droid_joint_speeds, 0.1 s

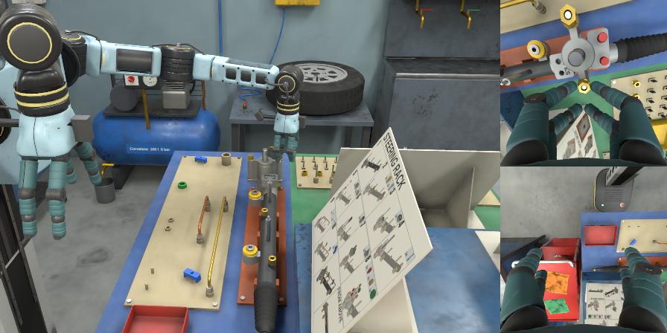R joints 30 120 -5 123 -52 97 116, 308 -362 411, 0 0 -100, 0 100 0, 112, tips 19 -66 131, 19 66 131, -19 66 131, -19 -66 131. L joints 78 29 -78 42 -102 86 91, 621 304 149, -1 0 -100, 20 98 0, 18, tips 19 17 130, 19 -17 131, -19 -9 129, -19 9 129. Torso joints 865. Base. Camera 594 -893 757, -5 88 -47, 100 6 0

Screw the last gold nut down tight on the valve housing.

[0.00, 0.00, 0.00, 0.00, 0.00, 0.00, 0.00, 0.00, 0.000, 0.000, 0.000, 0.000, 0.000, 0.000, 0.000, 0.000, 0.000, 0.000, 0.000, 0.000, -0.05, 0.17, 0.08, 0.20, -0.05, 0.03, 2.17, 0.84, 0.000, 0.000, 0.000, 0.000, -0.012, 0.002, 0.000, -0.027, 0.010, 0.000, 0.032, 0.010, 0.000, 0.000, 0.000, 0.00]
